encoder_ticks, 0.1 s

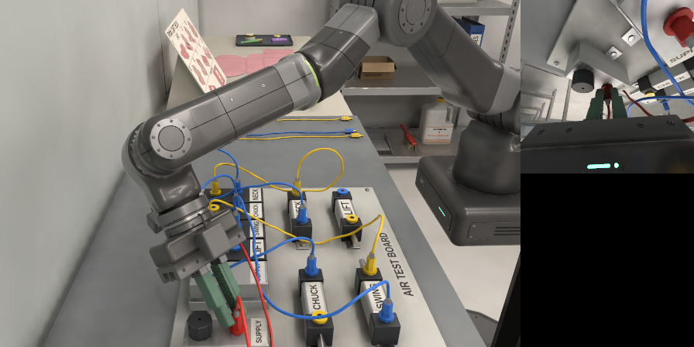R joints -33 68 34 34 88 -107, 597 436 81, -42 39 -82, -69 -72 0, 12. Torso joints 454. Base. Camera 571 898 524, -2 -88 -47, -100 2 0
1671,2820,2432,2434,3048,829,12,454,0,0,2048

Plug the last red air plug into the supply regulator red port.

1671,2820,2432,2434,3048,829,27,454,0,0,2048
